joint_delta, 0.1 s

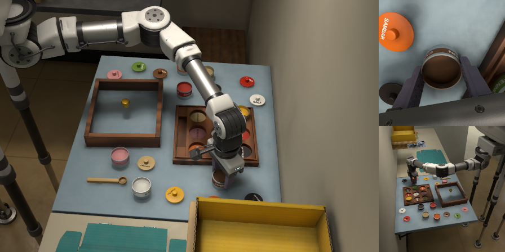R joints -10 93 101 80 85 79 87, 759 -290 34, 0 0 -100, -41 91 0, 51. Torso joints 659. Base. Camera 573 -955 1026, 9 65 -75, 99 -11 2

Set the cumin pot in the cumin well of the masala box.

R496506496505496505499491 B500500500
